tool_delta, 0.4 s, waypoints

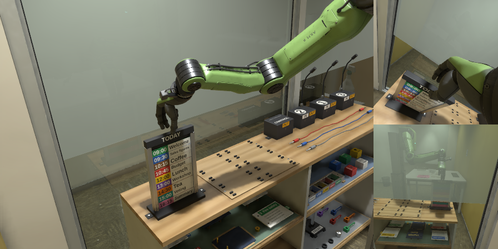R -85 411 904, -4 100 6, -55 -7 83, 32, tips 15 23 124, 24 70 125, 6 70 125, -10 40 66. Base. Camera 698, -3 41 91, 100 7 0

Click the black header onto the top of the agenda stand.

R500466456501504499499t500499500m500500500r500500500 B500500500
